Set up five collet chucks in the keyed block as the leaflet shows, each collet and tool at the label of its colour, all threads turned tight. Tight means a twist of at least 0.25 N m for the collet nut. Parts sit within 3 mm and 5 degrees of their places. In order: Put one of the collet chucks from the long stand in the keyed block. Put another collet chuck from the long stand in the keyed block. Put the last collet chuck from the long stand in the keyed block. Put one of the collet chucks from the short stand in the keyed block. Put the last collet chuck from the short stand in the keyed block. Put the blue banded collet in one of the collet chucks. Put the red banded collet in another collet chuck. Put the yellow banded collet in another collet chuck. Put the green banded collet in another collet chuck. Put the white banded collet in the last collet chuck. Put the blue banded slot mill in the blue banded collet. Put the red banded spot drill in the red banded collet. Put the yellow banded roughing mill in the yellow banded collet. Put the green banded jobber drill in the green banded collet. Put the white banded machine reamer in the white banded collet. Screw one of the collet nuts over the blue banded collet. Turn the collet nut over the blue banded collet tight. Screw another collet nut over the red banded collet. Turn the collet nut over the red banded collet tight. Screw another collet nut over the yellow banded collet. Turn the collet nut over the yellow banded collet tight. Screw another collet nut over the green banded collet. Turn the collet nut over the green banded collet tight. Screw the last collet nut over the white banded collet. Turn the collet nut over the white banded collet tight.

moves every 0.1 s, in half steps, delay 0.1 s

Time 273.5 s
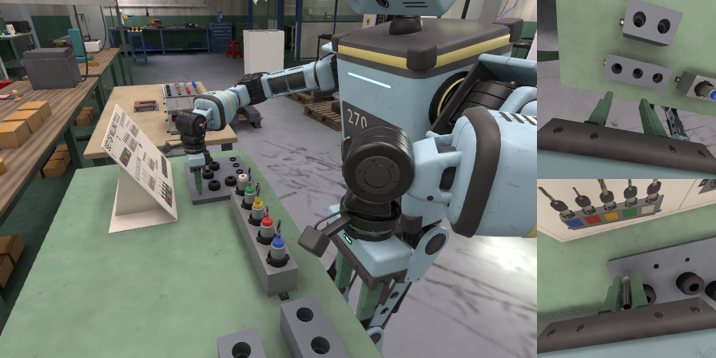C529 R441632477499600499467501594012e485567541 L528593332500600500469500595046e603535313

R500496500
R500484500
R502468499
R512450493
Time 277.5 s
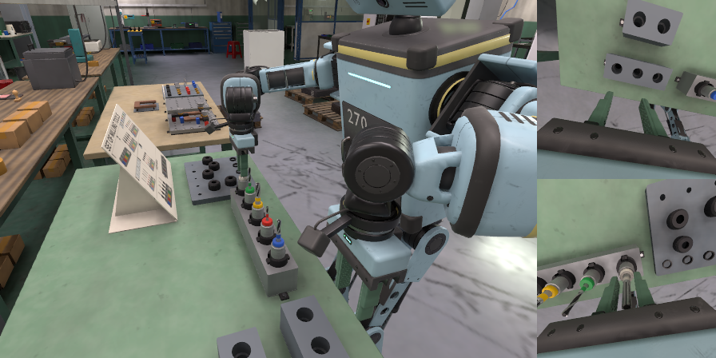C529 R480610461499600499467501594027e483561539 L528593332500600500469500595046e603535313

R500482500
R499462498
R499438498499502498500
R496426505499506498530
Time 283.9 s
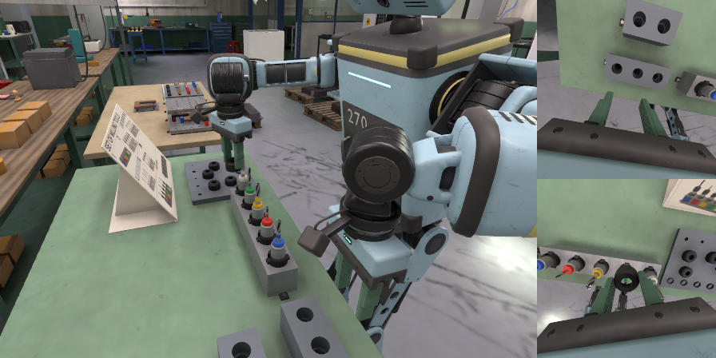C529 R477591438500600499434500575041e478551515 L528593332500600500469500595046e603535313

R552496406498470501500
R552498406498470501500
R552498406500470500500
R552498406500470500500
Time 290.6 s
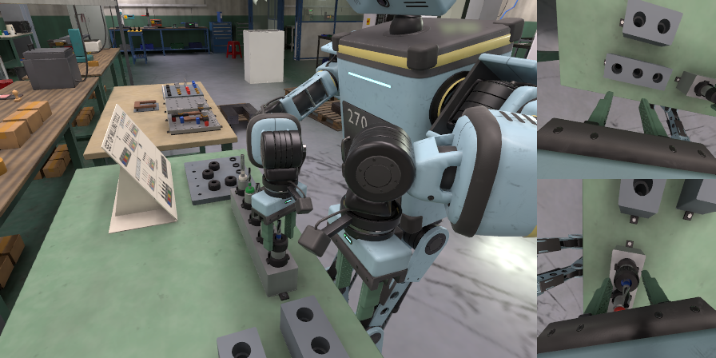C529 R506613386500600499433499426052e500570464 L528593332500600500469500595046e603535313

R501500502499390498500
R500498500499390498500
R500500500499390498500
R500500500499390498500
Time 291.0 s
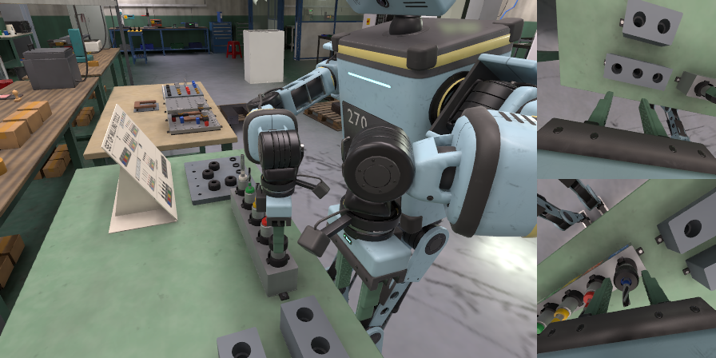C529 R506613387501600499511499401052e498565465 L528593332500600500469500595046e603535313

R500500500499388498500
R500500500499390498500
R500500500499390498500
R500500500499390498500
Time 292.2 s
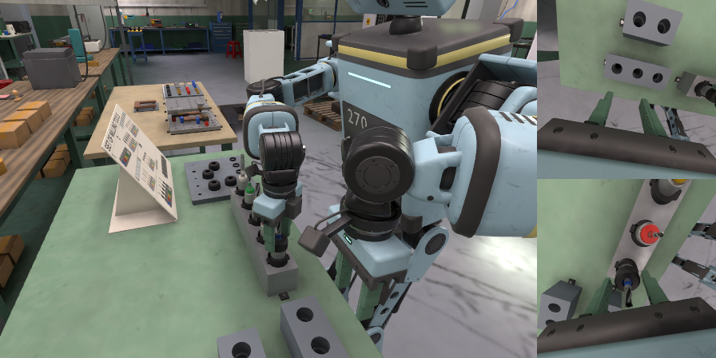C529 R506613387500600501546499589052e497557463 L528593332500600500469500595046e603535313

R500500500499390498500
R499500498499390498500
R499500498499390498500
R500500500500390500500
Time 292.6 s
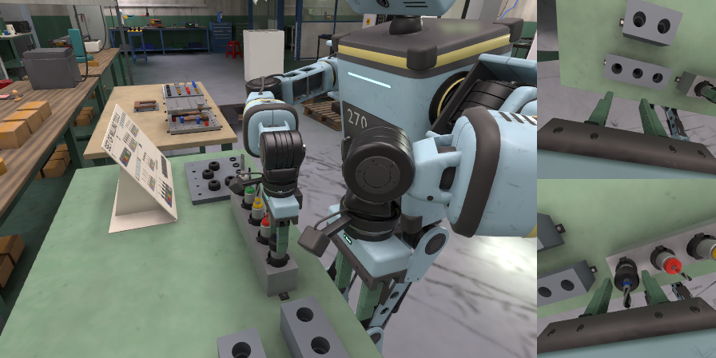C529 R505613387499600500464499593052e496555464 L528593332500600500469500595046e603535313

R500500500500388500500
R500500500499390498460
R500500500499424498460
R500500500500468500460
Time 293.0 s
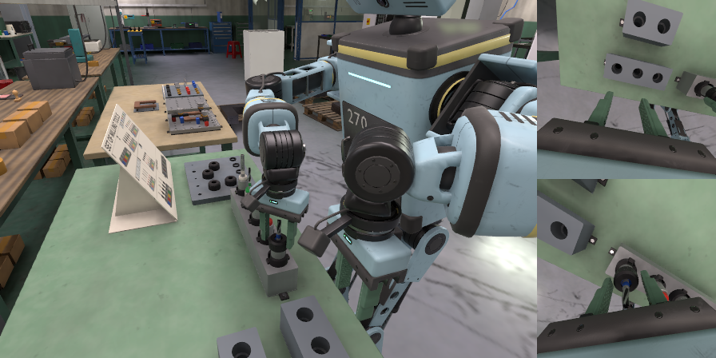C529 R505613387499600499406500535043e496553464 L528593332500600500469500595046e603535313

R498500501500494500490
R498500501500502500490
R498500501500536500490
R500502500499582498500e499514503
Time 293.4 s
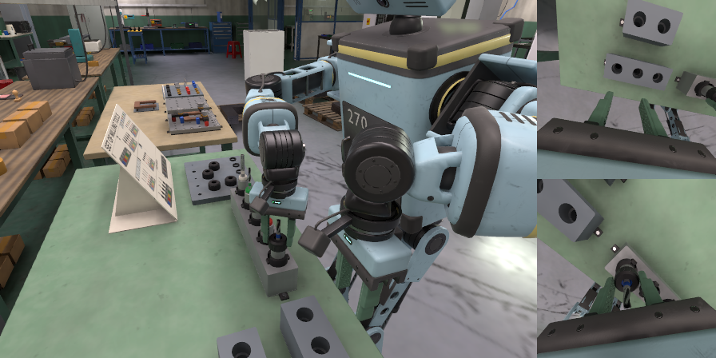C529 R506613387499600499402500522041e496553464 L528593332500600500469500595046e603535313

R500502500499606498500
R500502500499612498500
R502502499499614498500
R502502499499614498500
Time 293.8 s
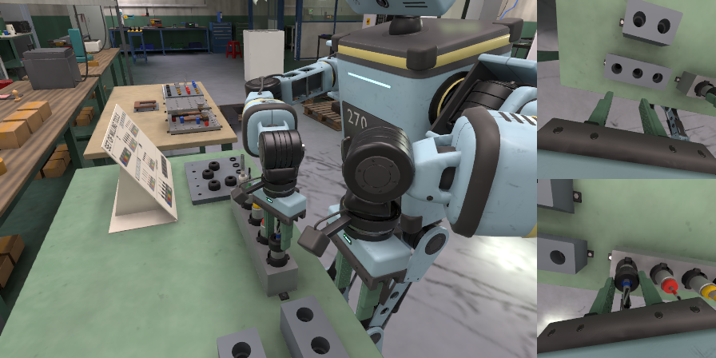C529 R505613387500600499442500581041e496555464 L528593332500600500469500595046e603535313

R502502499499614498500
R502502499497614499500
R502502499498612501500
R502502496498612501500
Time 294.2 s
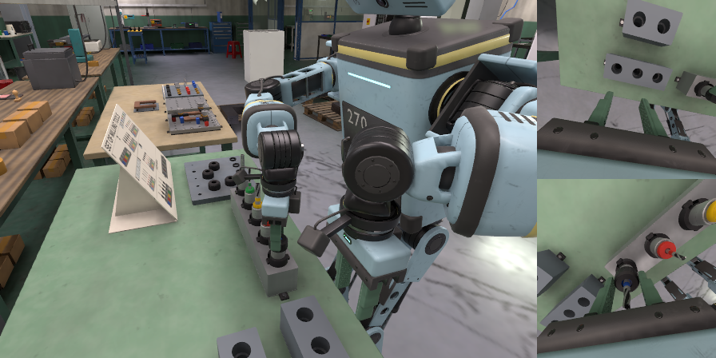C529 R505613387500600500525500597041e496556465 L528593332500600500469500595046e603535313

R502502496498614501500e503516501
R501502495498614501500
R500504496498614501500
R500504496498614501500
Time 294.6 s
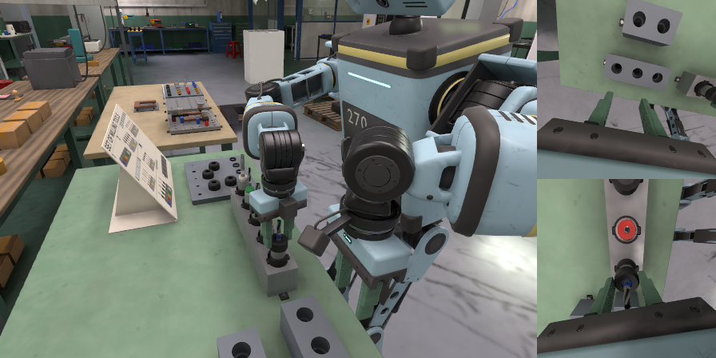C529 R505613387500600500590500544041e496559465 L528593332500600500469500595046e603535313

R500504496498614501500
R498504497498612501500
R497504495500612500500
R497504495500614500500
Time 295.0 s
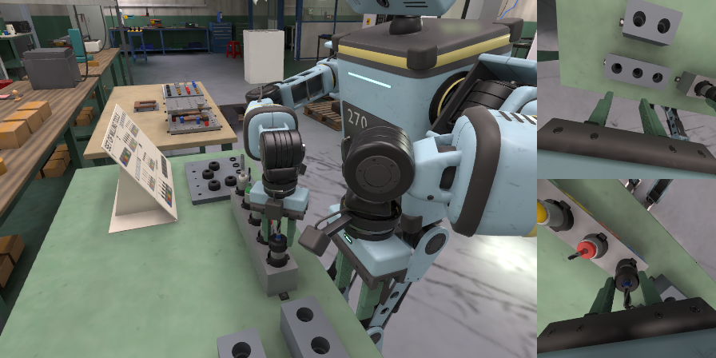C529 R506613387500600499595500469041e497561465 L528593332500600500469500595046e603535313

R498504497498614501500e505522501
R496504498499614503500
R496504498500614500500
R497504499500614500500
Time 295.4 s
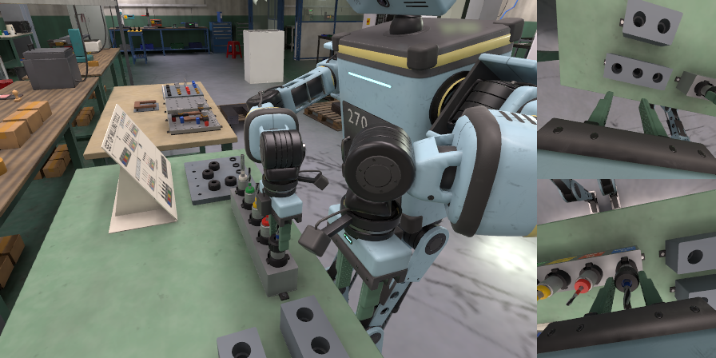C529 R506613387500600499528499404041e498564465 L528593332500600500469500595046e603535313

R497506499500614500500
R497506499502614499500
R496506500503614501500
R497506502503612501500
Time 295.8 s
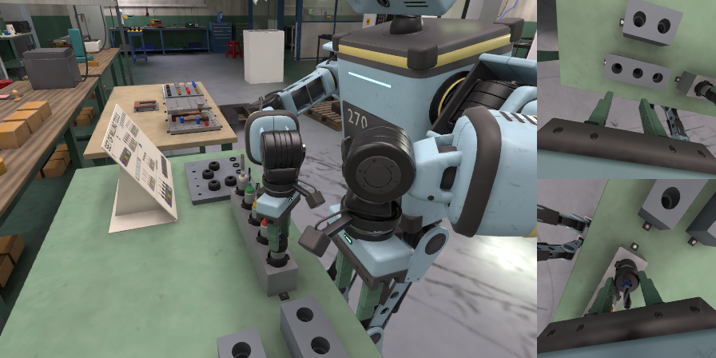C529 R506613386500600498445499417041e499568465 L528593332500600500469500595046e603535313

R498506504502580499500
R498504504502532499500
R499504503502506499500
hold
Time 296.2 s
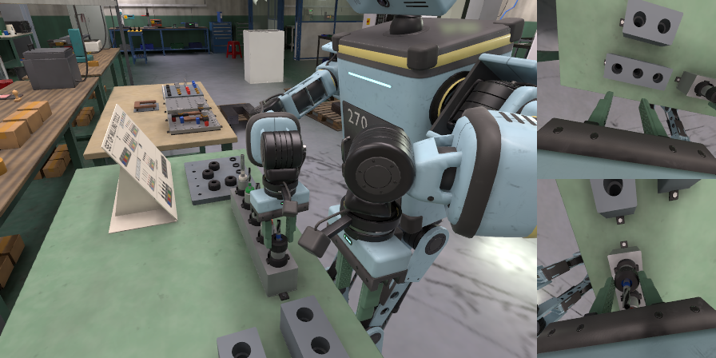C529 R506613386500600498408499460041e500570464 L528593332500600500469500595046e603535313

R500500500500500500500
hold
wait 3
R500500500500500500510
hold
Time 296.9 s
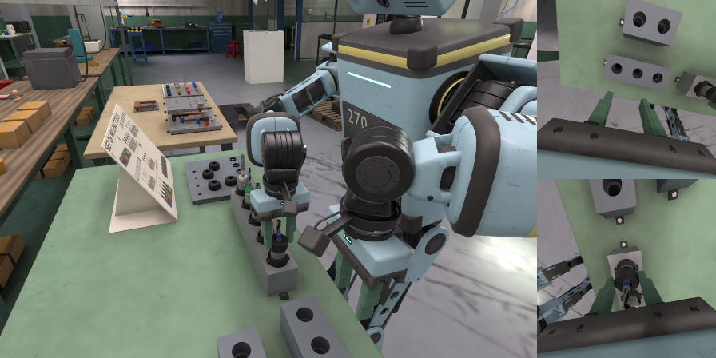C529 R506613386499600498408499461041e500570464 L528593332500600500469500595046e603535313

hold
hold
R500500500501472497500e491482501
R499502503501426497500
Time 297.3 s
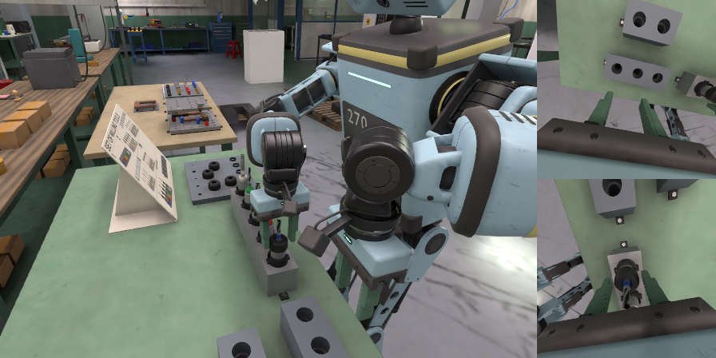C529 R506613386499600498408499461051e500570464 L528593332500600500469500595046e603535313

R498502504500396500500
R501502502499388498500
R500500500499386498500
R500498500499386498500
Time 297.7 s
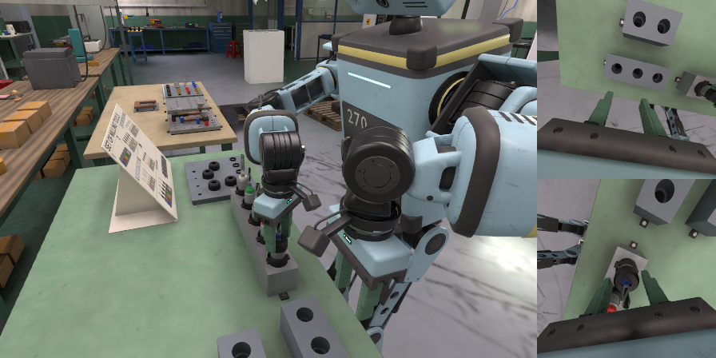C529 R506613387501600499455500411051e498565465 L528593332500600500469500595046e603535313

R500500500499386498500
R500500500499384498500
R500500500499384498500
R500500500499386498500
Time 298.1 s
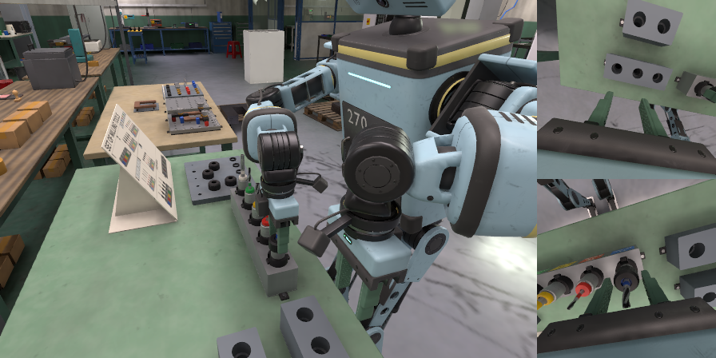C529 R506613387502600500540499408051e497562464 L528593332500600500469500595046e603535313

R500500500497386499500
R500498500497386499500
R500500500499386498500
R500500500499386498500
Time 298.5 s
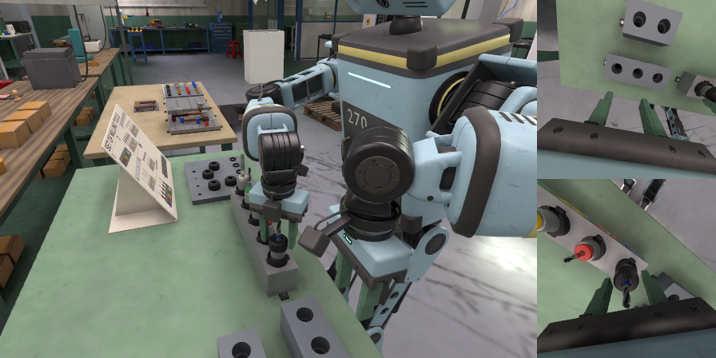C529 R506613387501600501596499472051e497559464 L528593332500600500469500595046e603535313

R500500500499386498500
R498500501500386500500
R499500498499384498500
R500498500499384498500
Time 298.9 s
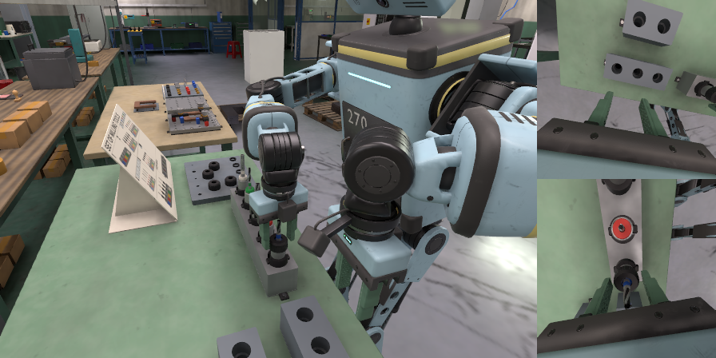C529 R506613387500600502583499556051e497557464 L528593332500600500469500595046e603535313

R500500500499386498500
R500500500499386498500
R500500500499386498500
R497500499497386499500
